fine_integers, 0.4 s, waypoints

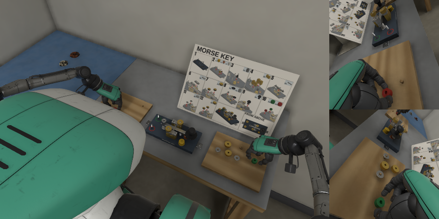R 503 -344 32, 0 0 -100, 12 99 0, 16, tips 15 25 124, 15 69 126, 6 43 74, -10 40 66, -22 39 59. L 475 287 30, 0 0 -100, -37 93 0, 5, tips 15 -33 124, 15 -62 125, 7 -44 69, -10 -40 61, -21 -39 55. Base. Camera -45 -220 849, 58 28 -77, 44 -90 1
50328,-34402,3182,1893,31327,5,1580,1537,2525,12414,1537,6890,12562,603,4319,7387,-1005,3989,6582,-2156,3921,5923,47514,28689,2963,-5834,30859,38,514,1502,-3279,12404,1538,-6155,12513,669,-4432,6868,-980,-3998,6080,-2084,-3907,5458,0,0,0

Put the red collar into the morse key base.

50330,-34396,3181,1893,31327,5,1571,1550,2511,12417,1529,6918,12524,596,4316,7394,-1014,3998,6658,-2135,3920,5929,47536,28688,3125,-5833,30859,38,0,1597,-4308,12112,1738,-5156,12213,671,-4435,6482,-977,-4093,5697,-2088,-4012,5188,0,-15,-5
